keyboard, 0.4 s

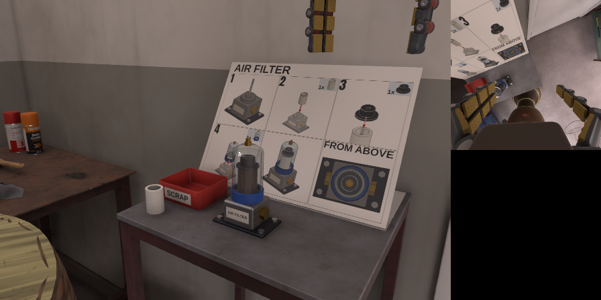R 187 11 493, 0 100 0, 57 0 -82, 132. Camera 305, 0 29 96, 100 0 0

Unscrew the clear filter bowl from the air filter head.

> a11 f6 w5 e3 x40
